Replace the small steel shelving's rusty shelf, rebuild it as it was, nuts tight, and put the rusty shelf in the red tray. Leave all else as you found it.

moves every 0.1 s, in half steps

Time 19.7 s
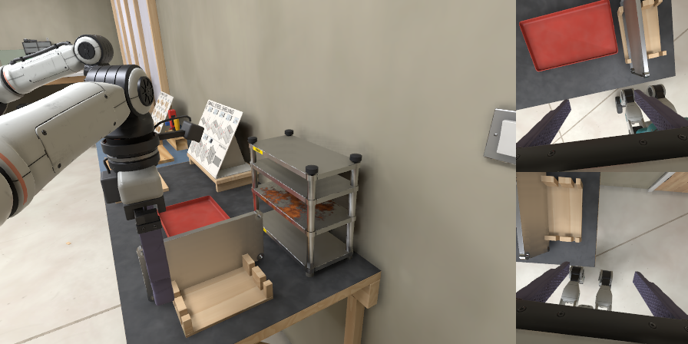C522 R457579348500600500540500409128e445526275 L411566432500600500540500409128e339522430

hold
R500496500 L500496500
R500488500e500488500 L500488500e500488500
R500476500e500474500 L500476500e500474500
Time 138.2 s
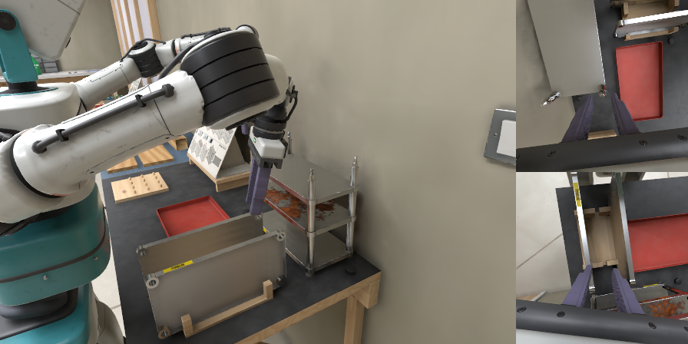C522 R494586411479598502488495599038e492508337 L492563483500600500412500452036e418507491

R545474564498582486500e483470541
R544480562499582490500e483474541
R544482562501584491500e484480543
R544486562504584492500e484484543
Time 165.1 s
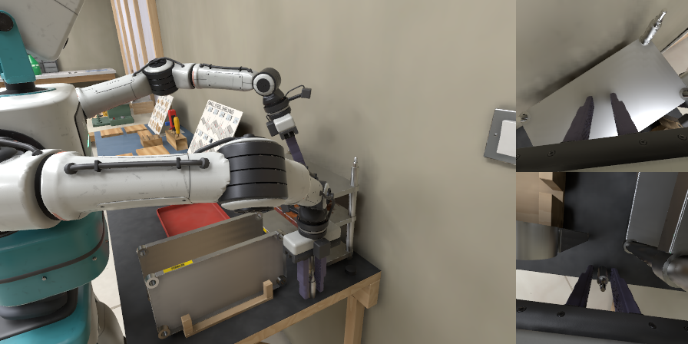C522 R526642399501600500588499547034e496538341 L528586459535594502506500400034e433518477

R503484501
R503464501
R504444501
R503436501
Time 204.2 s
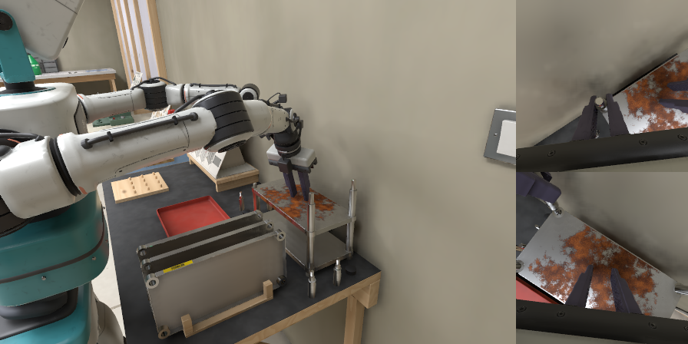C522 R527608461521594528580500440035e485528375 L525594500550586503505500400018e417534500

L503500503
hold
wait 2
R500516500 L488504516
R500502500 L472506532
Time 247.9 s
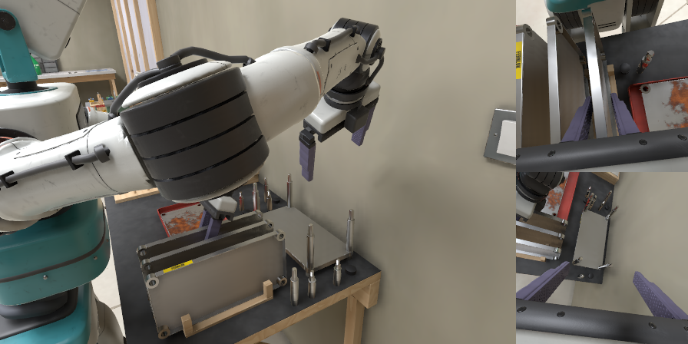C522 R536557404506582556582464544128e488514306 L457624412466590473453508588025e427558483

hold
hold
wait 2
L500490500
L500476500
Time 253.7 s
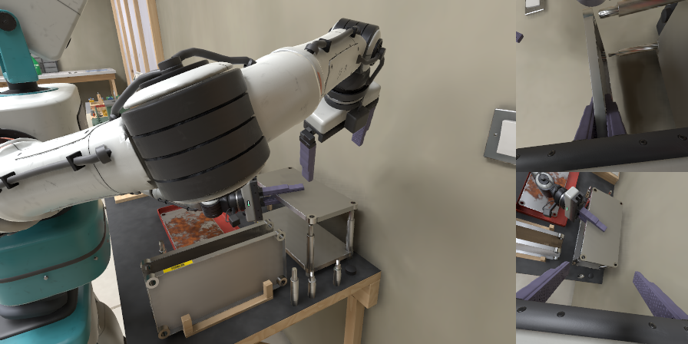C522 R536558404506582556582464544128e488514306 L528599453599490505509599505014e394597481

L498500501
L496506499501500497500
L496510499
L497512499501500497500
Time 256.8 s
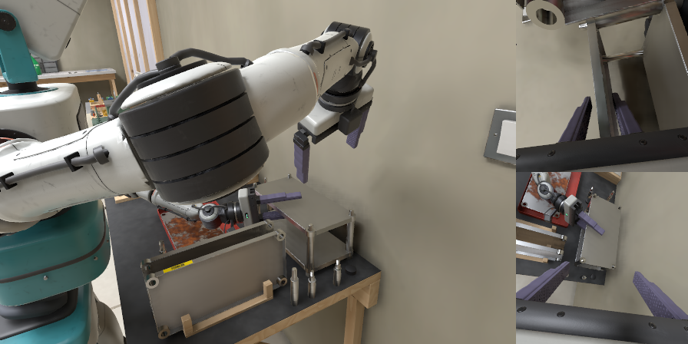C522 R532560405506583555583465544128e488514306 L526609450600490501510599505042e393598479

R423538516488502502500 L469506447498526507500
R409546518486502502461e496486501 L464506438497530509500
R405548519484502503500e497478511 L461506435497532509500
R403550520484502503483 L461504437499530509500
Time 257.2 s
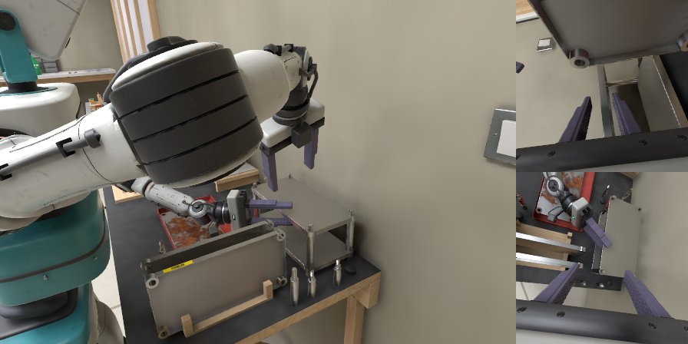C522 R512570409506589545584471546079e487511306 L518610437598497479504600502042e388596485

R403550520484502503500 L466504444498526507500
R405548519484502503486 L471504455496522508500
R417542517487500504500e505478542 L476498484488512516500e494476529
R429536514490500503500 L480492510479502526500e502456547
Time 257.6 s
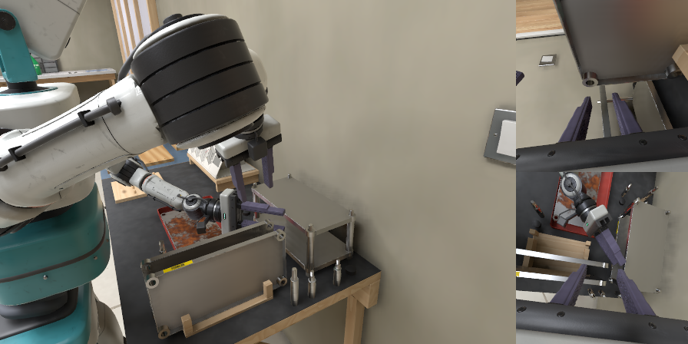C522 R493580414505593535585478548061e488507314 L511610430594504467493600494042e385593490

R431532513490502501486 L479490526473498529497e506440561
R417538517488502502500 L469486549469492535500
R406542521487502504487 L460480573466488540500
R402542520487502504500 L459476584467486542500
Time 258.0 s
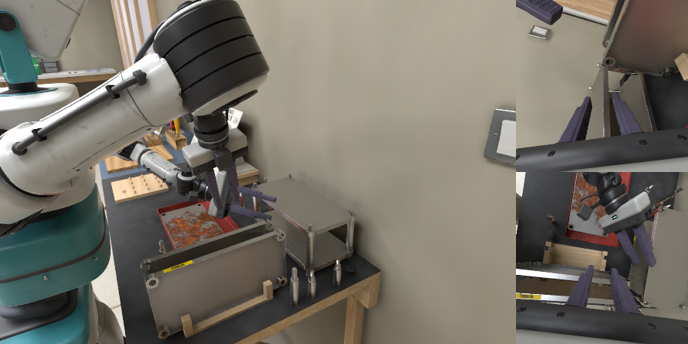C522 R474589418504596526586483548034e489503327 L504606443593523471468590470039e384576506

R402542520486500502500e492482595 L462472587466484540500
R402542520486500502500e484484603 L467468590468482537500
R403542520487502504500e476492606 L472468592468480537497
R405544519487502504500 L478470591470478537500
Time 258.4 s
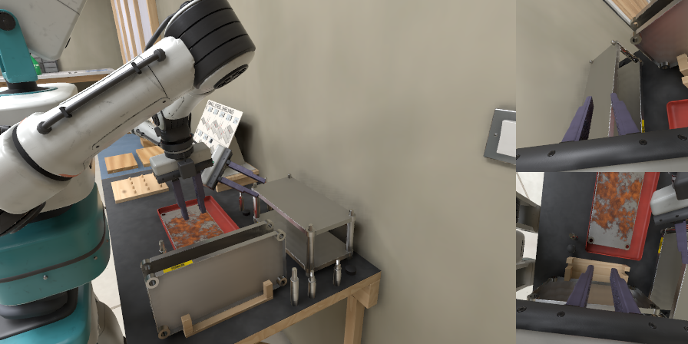C522 R452598422502599515587490548034e486500350 L497599463587542476452568444036e378552517

R409544518486502502500 L482470589471476536500
R415544516488502502500 L487474588473474534500
R421544516489502504500 L493476584474472531500e499398498
R435546514489502504500 L499480584476470531500e512406490
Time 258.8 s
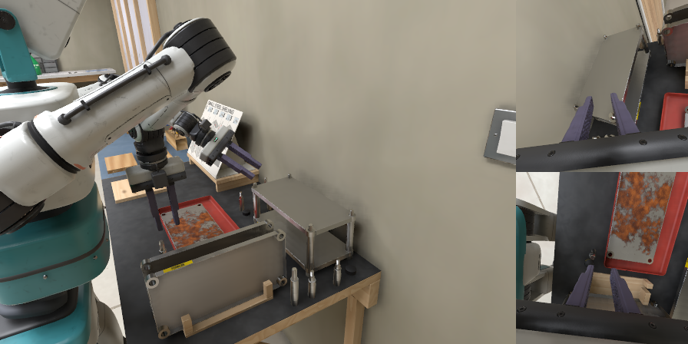C522 R434608426501600505588497547034e478503372 L494594482579558482452542423036e375529518

R452548509489502504500 L505484589478466530500e512440490
R471540503492500502500 L509492589477462532500e515486495
R488518502496500501500 L513502588475460533500
L517518587476460531500
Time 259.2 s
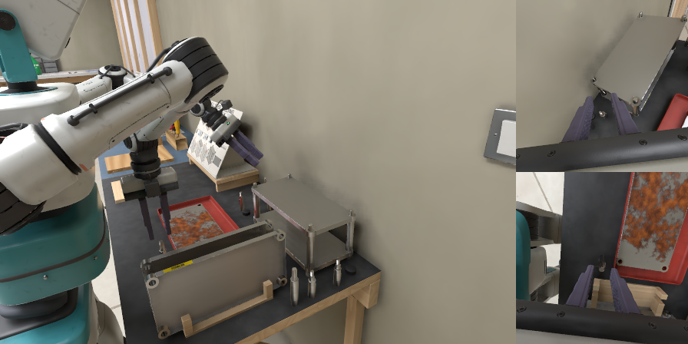C522 R428615427500600499588500547034e474509382 L497593502567574492470516406036e379522517

L522534585481458527500
L524550583485458526500
L522564577488462521500
L518570564492470515500
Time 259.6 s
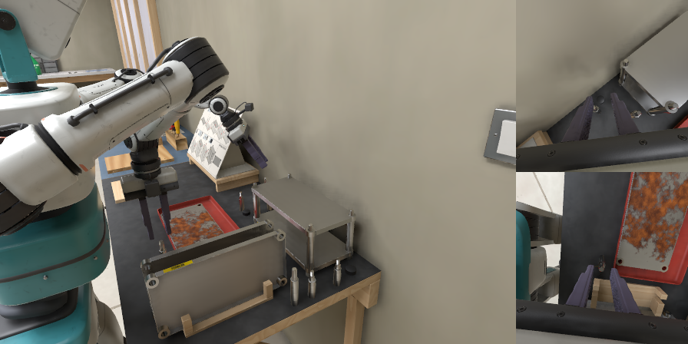C522 R428615427500600500588500547034e474509381 L502605519554584500497502400036e392526514

L513566548495478510500e547524483
L508548533498486507500e536520487
L503522516
L499504504502498499500
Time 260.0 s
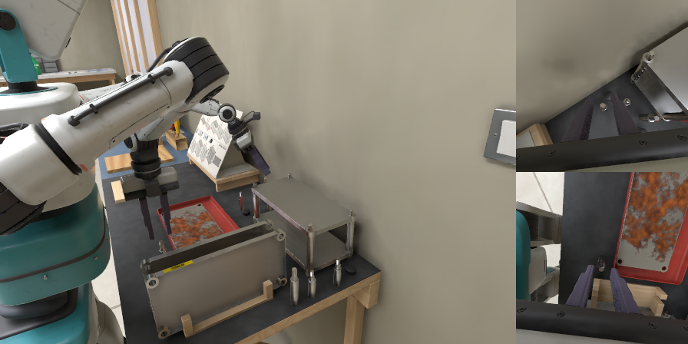C522 R429615427500600500588500547034e474509381 L503613525550587502505500400036e400530511

hold
hold
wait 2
L502502499
hold
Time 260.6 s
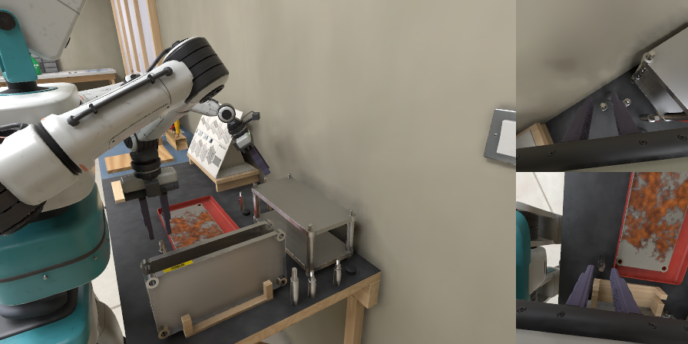C522 R428615427500600500588500547034e474509381 L503613525550586503505500400036e399530511

hold
hold
R499512498 L503512501
R499526496 L503526503
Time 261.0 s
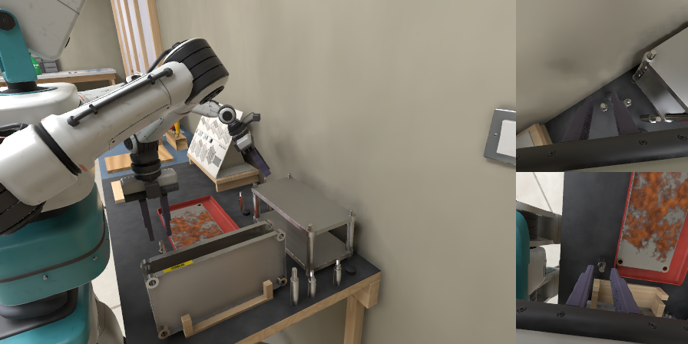C522 R428617426500600500588500547034e474509382 L504615525550586503505500400036e400531511

R499538498 L503538501
R500548500 L502548499
R500562500e505548515 L500560500500500500500
R500570500e517572507 L501570502
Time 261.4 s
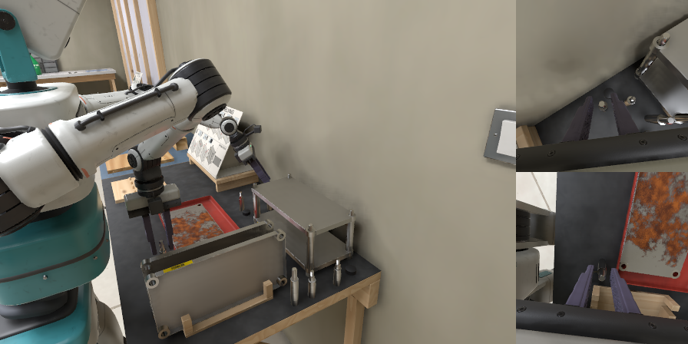C522 R428629426500600499588501547034e475517385 L504627525550587503505500400036e402537510

R500564500e516574503 L500564500
R500550500e514564498 L499550498
R500528500e511544495 L500528500
R500512500502500499500e508526493 L501512502
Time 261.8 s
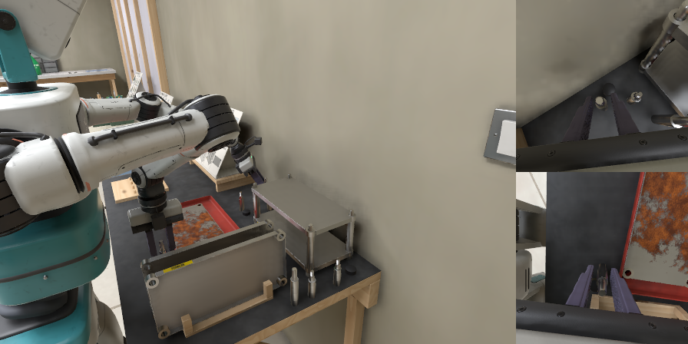C522 R428638426500600500588500547034e477531385 L504636525550587503505500400036e405544508

L500504500
hold
hold
R500500500500500500466 L500500500500500500464
hold
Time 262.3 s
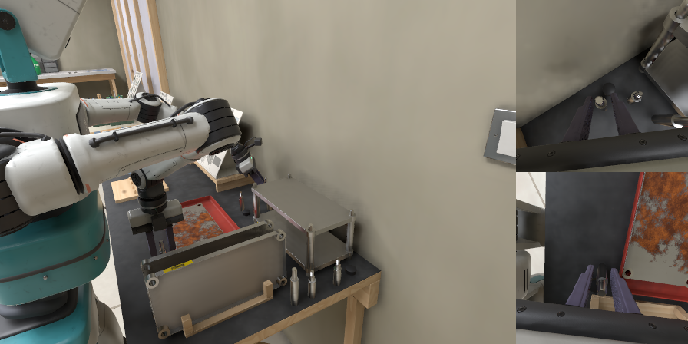C522 R428638426500600500588500547034e478533384 L504637525550586503505500400036e405544508

R500502500
hold
hold
hold
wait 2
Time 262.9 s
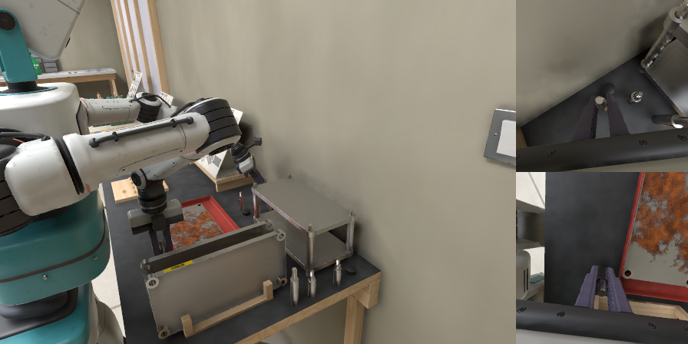C522 R429638426500600500588500547018e478533384 L504637525550586503505500400018e405544508

R500480500 L500480500
R500458500 L500458500
R500448500 L500446500
R499452498 L500452500e495466506
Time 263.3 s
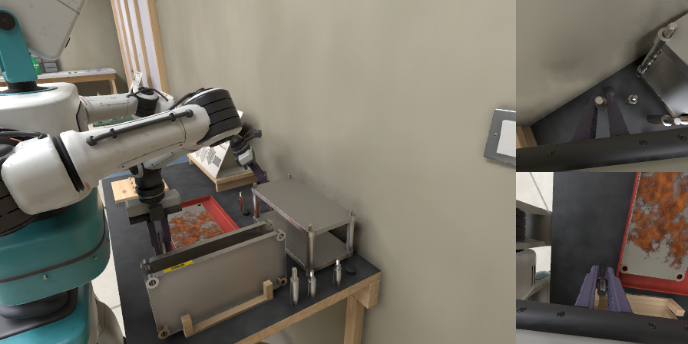C522 R428629426500600500588500547018e479528383 L504628525550586503506500400018e403540510

R500470500 L500470500
hold
R500500500
hold
R502496499 L502496499
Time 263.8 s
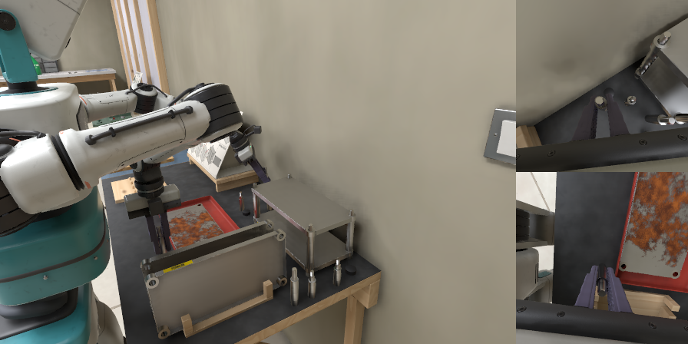C522 R428627426500600500588500547018e479526382 L504625525550587503505500400018e403537510

R517478501 L507474496
R539458503 L513448488
R563446501 L525430471
R584442499e528464443 L539424456
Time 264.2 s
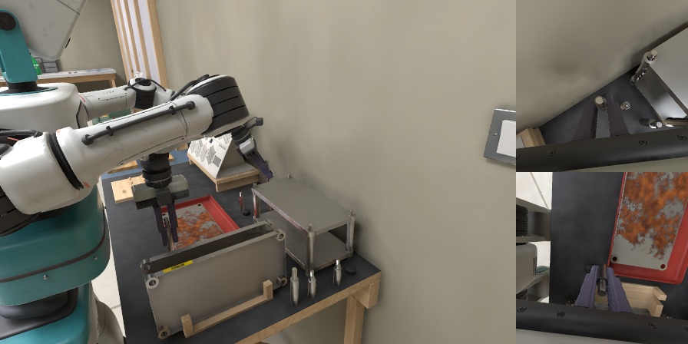C522 R437619427500600500588500547018e483522375 L507616522550586503506500400018e403532510

R594446500 L548426445
R598450499 L549430441e537460472
R599452496 L550434438e544460465
R599454496 L551442436
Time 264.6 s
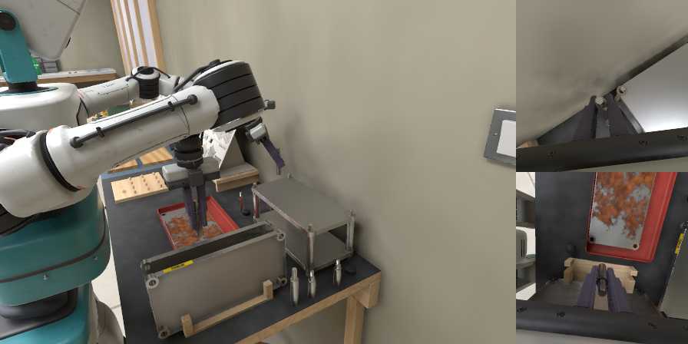C522 R458607426499600500588500547018e489516361 L518600509550587503505500400018e411523503

R601458494 L543464443
R602460491 L532486456
R602462491e508492464 L518496478
R602464491e504492474
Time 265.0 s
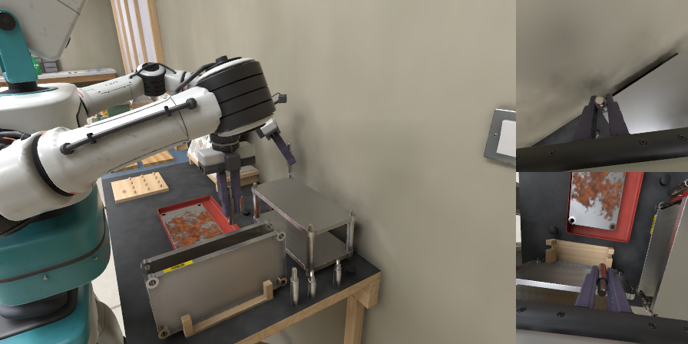C522 R481598424499600500588501547018e492515351 L525595499550587503506500400018e417521498

R604468491e504498480
R605470488e504502486 L500500500
R607474486e503502489
R606480484
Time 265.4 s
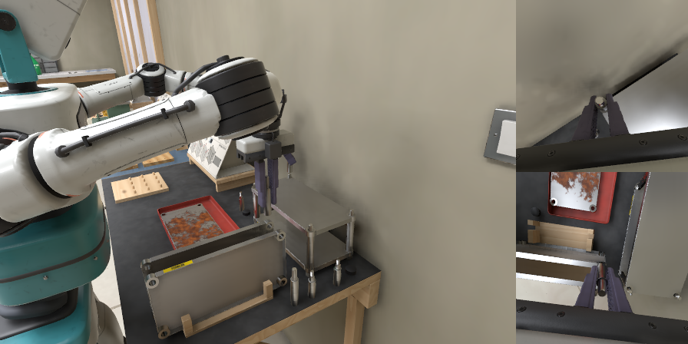C522 R504591421499600500588501547018e493515347 L525595499550586503506500400018e417521498

R606492484
R602506485
R576526489
R546540492
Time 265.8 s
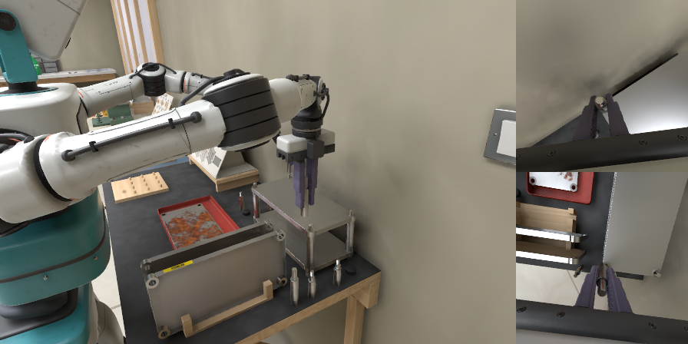C522 R525593418499600500588501547018e494521350 L525595500550587503506500400018e417521498

R520530496
R506510500
hold
hold
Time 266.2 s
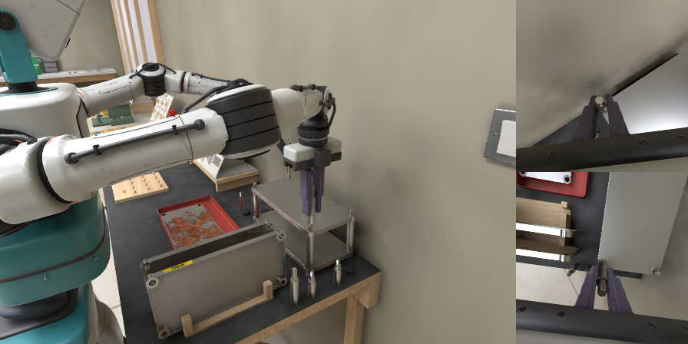C522 R528596417500600500588500547018e494523350 L525595499550586503505500400018e417521498

R498506501 L500506500
R498510501 L499512503
R498514501 L501516502
R500516500e501504502 L500518500
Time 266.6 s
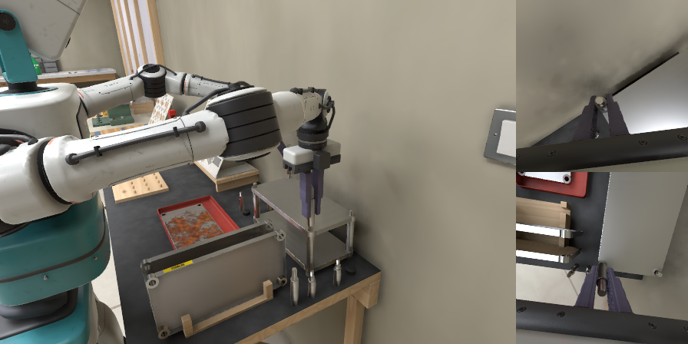C522 R527598417500600500588500547018e494524350 L525597500550586503505500400018e418523498

R500520500e501504502 L500520500
R499522503e500508500 L500522500
R498514501e501504502 L500514500
hold
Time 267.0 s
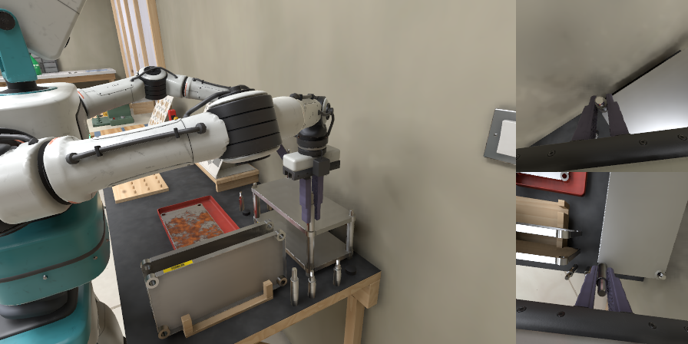C522 R528602417501600500588499547018e494525350 L525600500550586503506500400018e418524498

hold
R500512500 L503512501
R500518500 L503518501
R500526500 L504524501
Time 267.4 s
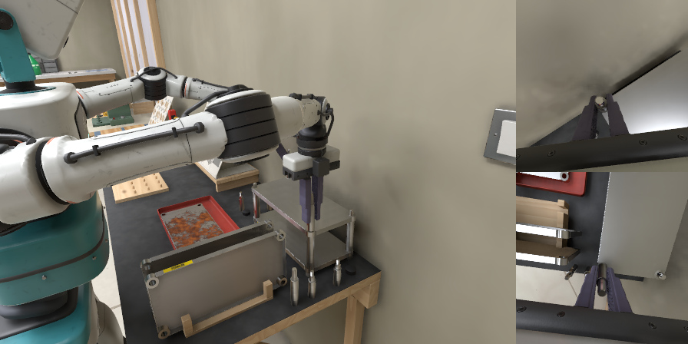C522 R528602417501600501588499547018e494525351 L525600500551586503506500400018e418525498

R500532500 L506528500
hold
hold
R498522501 L503520501
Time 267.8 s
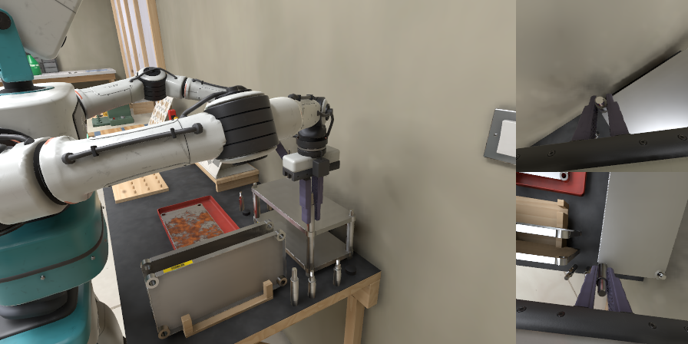C522 R528602417501600501588499547018e494525351 L525600500551586503506500400018e419525497

R498514501 L501514502
R498504501 L500506500
R498498501 L498498501
R498496501
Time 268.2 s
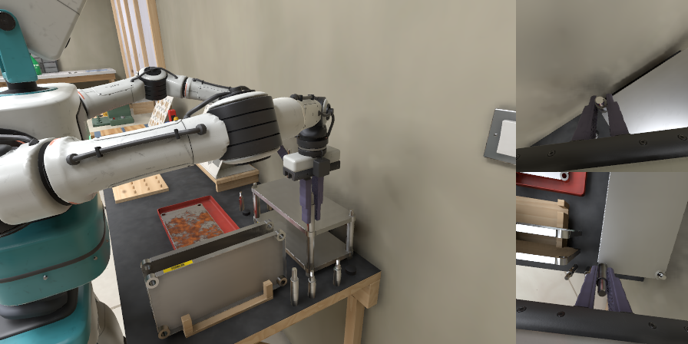C522 R528602417500600500588500547018e494525350 L525600500550586503505500400018e418524498

L498498501
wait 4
L498498501
L498496501
hold
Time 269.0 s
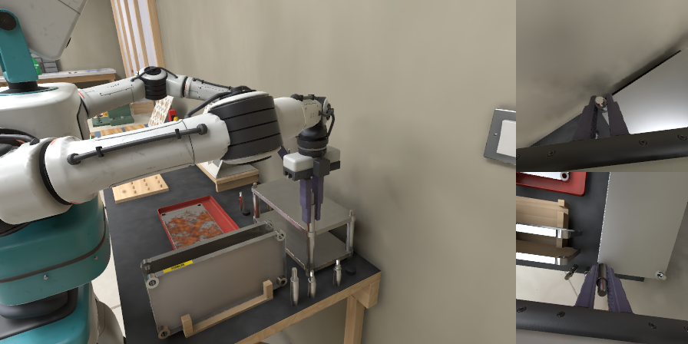C522 R528602417500600500588500547018e494525350 L525600500550586503505500400018e418524498

hold
hold
L496488501
L496478501
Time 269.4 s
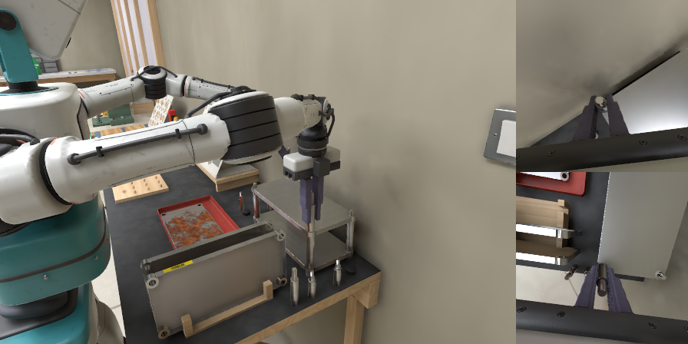C522 R528602417500600500588500547018e494525350 L525598500550586503505500400018e417524498

L498474501
L498476501e501484496
L499482498
hold
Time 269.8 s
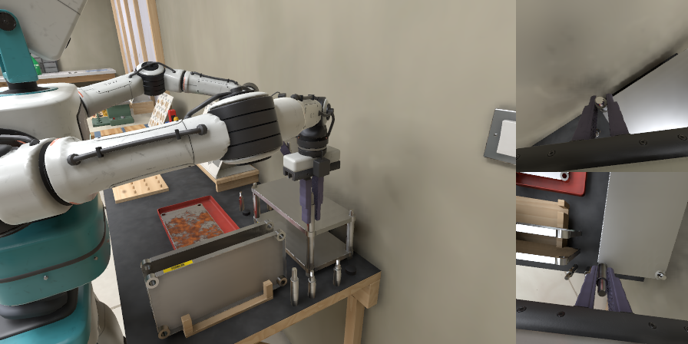C522 R528602417500600500588500547018e494525350 L524594500550587503505500400018e417521498

hold
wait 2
L500508500499500498500
L500514500501500496500
L500518500
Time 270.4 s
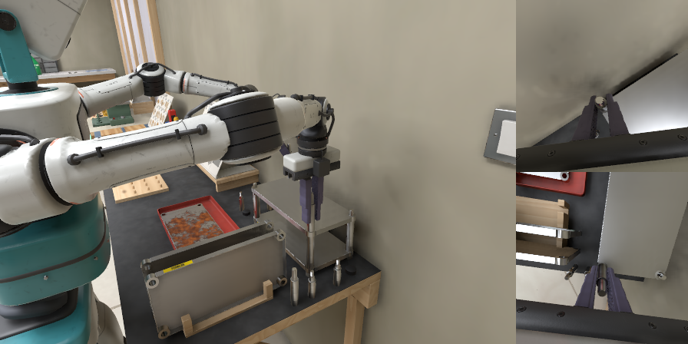C522 R528602417500600500588500547018e494525350 L525596500551586503505500400018e416521498

L500518500
L500520500
L498522501
L498512501
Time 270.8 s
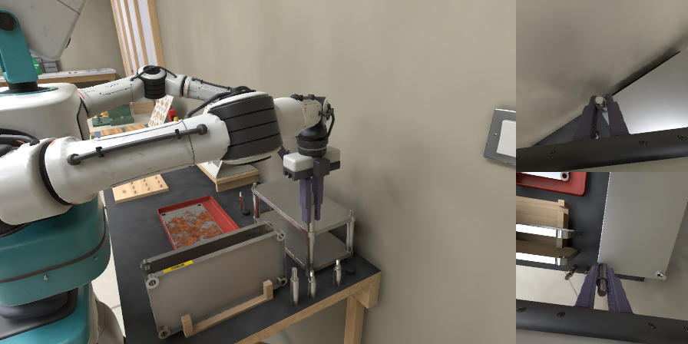C522 R528602417500600500588500547018e494525350 L525600500552586503505500400018e417524499

hold
hold
L501512502
L503520501
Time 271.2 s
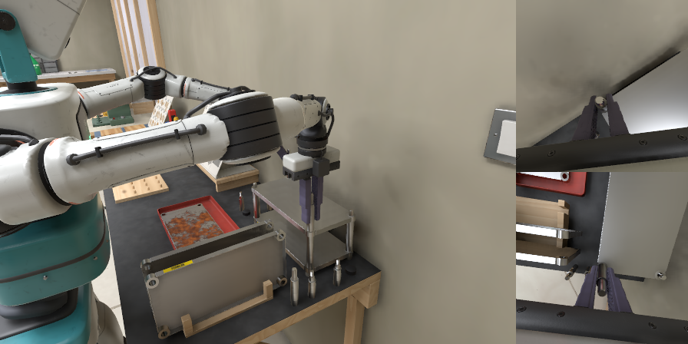C522 R527602417500600500589500547018e494525350 L525600500552585503505500400018e417524499

L504528501500500500500
L506534500
L504534501
hold
hold
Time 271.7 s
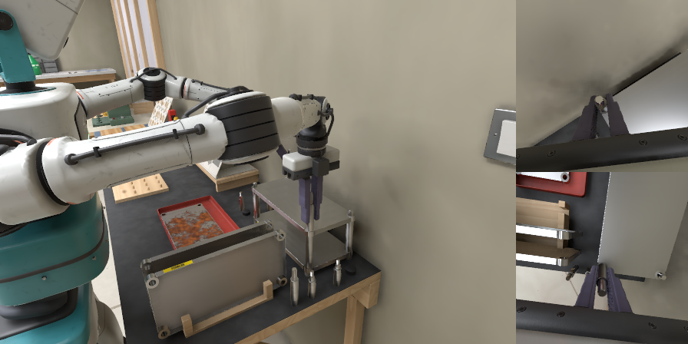C522 R527602417500600500589500546018e494525351 L525600500553585503506500400018e417525498

L500524500
L498516501
L496506499
L494498500
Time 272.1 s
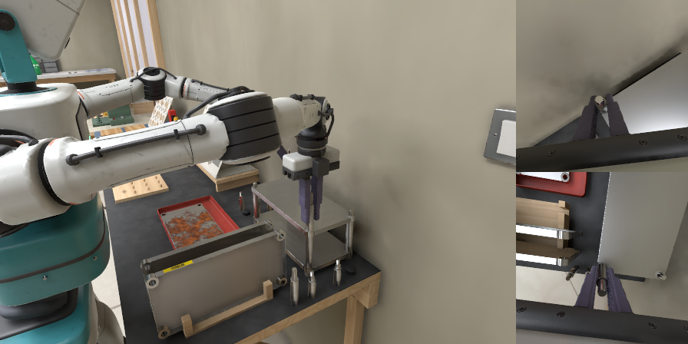C522 R527602417500600500589500546018e494525350 L525600500553585503506500400018e417524499

L496496499
hold
R502496499
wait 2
R500496500500500500518 L496496499501500502518
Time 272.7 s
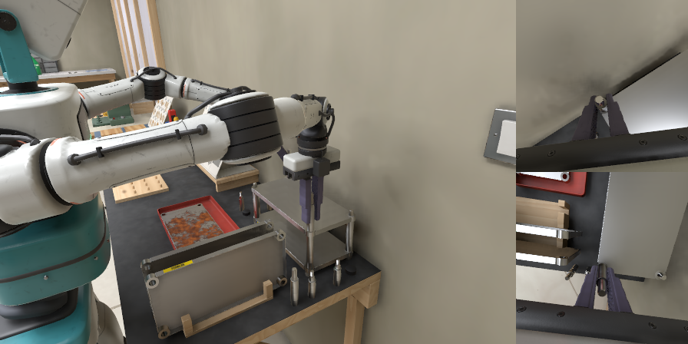C522 R527602417500600500588500547018e494525350 L525600500553585503506500400018e416524499

Le505492496
hold
hold
hold
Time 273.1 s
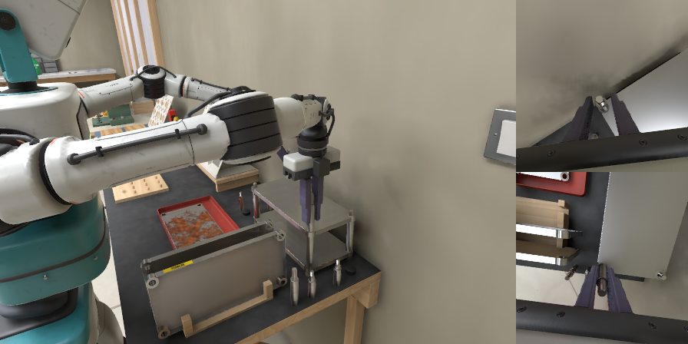C522 R527602417500600500588500547018e494525350 L525600500553585503506500400036e416523499

hold
hold
hold
R499500498 L500498500
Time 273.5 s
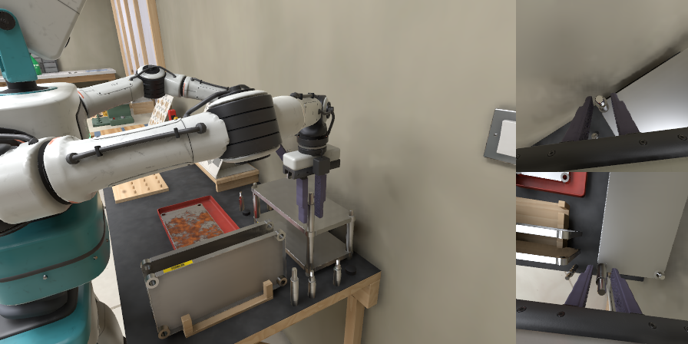C522 R527601417500600500588500547036e494525350 L524600500552585503506500400036e417523499

R499482498 L500480500
R500460500 L498458501
R500438500 L498434501
R499426498e492462500 L500424500e494466495
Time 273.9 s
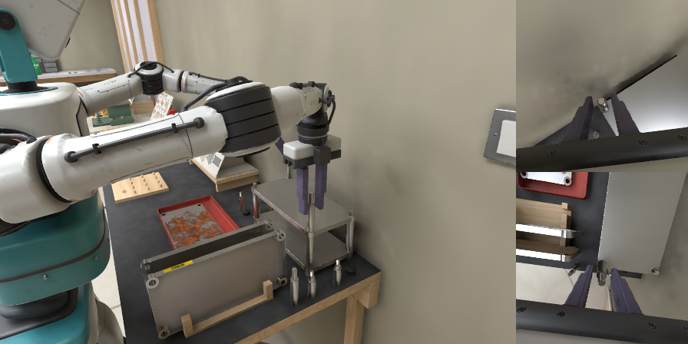C522 R528593417500600500588500547036e494521350 L524591500552585503506500400036e415520499

R499432498e490464503 L500432500e498468494
R502448499502502499500e494474500 L498448501501502502500e498478494
R502466499510512499500 L492470500502514508500e505492494
R501480496519522500500 L483486499505526515500
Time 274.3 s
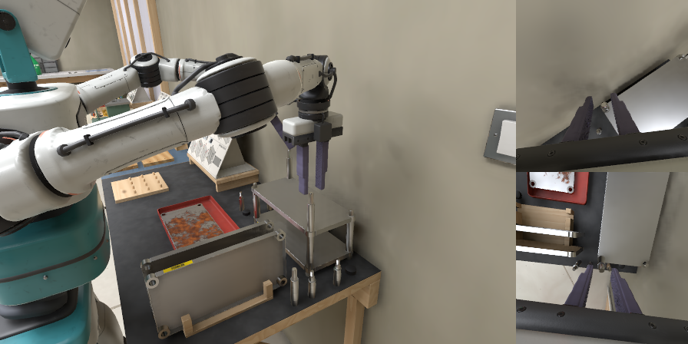C522 R528581417501600504590498543036e493515348 L523579500550586502501501400036e415515498

R500490485521528502500 L473498500507530517500
R500498479521530502500 L465508501507532515500
R497506476519530500500 L456516501507532515500
R495514472515532502500 L454522502509532514500
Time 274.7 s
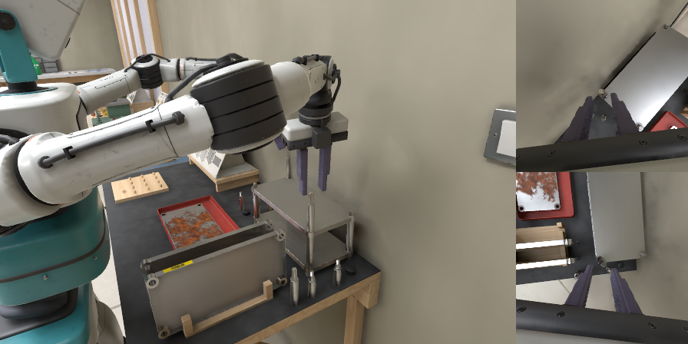C522 R527580413503598519597493521036e494515332 L516581500539592496477505403036e414516499

R494522468516534503500 L454530500509532514500
R492528467516534503500 L452536500509532514500
R489534470513532502500e491510438 L453540498509532514500e490504509
R487540473511532503500e490508447 L455546497507530515500
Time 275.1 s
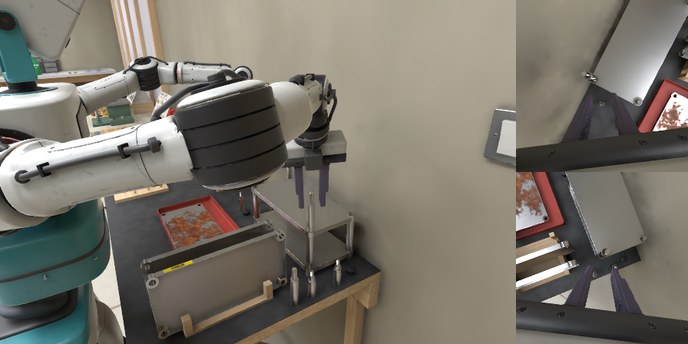C522 R526586406508595529600493494036e493518317 L505588500528596494453508412036e412518501

R486544475511534503500 L459550496507530515500
R483550478513534502500 L463554495509532516500
R481554479513534500500 L467554494509532516500
R479556479513534500500 L470556492509532514500
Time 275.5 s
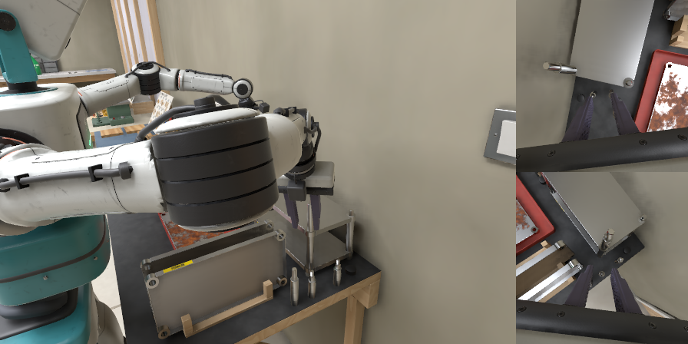C522 R522597401516592535595496468036e491522306 L497600499515599495432506427036e412522502

R480556483515534500500 L477554493507532515500
R479560481514534498500 L482554495507530515500e526520483
R481558481514530498500 L489548497509530514500
R482548483511526496500 L491540499508530512500
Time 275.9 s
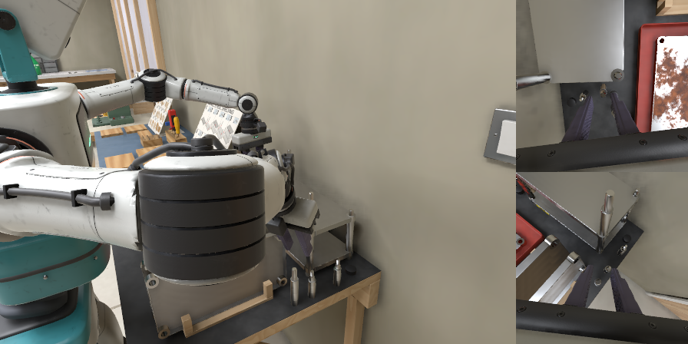C522 R517610397527588539584499445036e488528300 L493612498503600498416502446036e417526499

R490528488506516498500 L493524498504518507500
R497508497 L498508501
hold
L500500500500500500500
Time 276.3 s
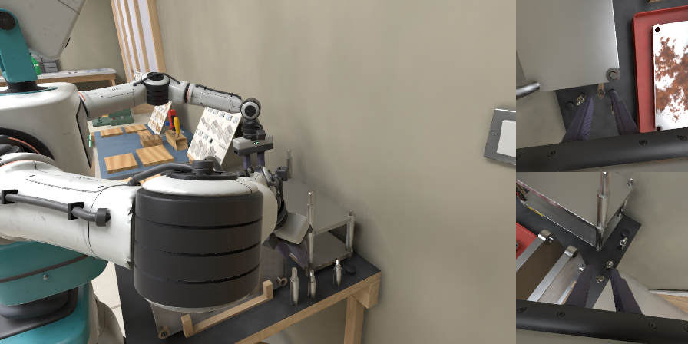C522 R516614396530587540580500440036e488531298 L492615498500600500412500453036e419528497

R502502499 L502500499500498500500
R503512501 L502498499500486500500
R503524501 L503498501500476500500
R502536499 L503498501500472500500
